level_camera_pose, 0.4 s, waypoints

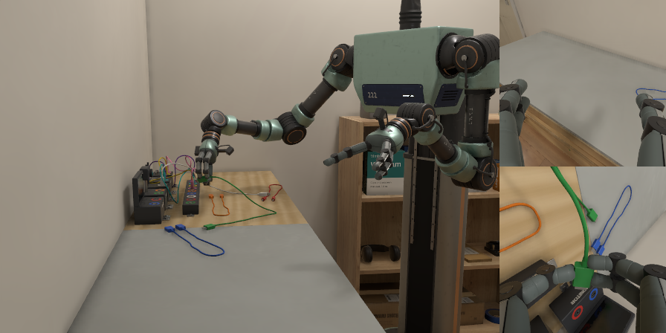R -149 316 1554, -10 72 -68, -11 -69 -72, 12, tips 0 -16 129, 12 12 129, -12 14 130. L 229 193 1107, -75 41 -52, -57 0 82, 126, tips 0 75 145, 12 -74 147, -12 -74 147. Base. Camera 1228, 0 17 99, 100 1 0
R463579639490572432489431428012t500500500i500500500m500500500 L557548527425541448443500582126t500500500i500500500m500500500 B500500500

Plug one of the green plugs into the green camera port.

R454574650469553421448421467000t500519487i500487493m500482491
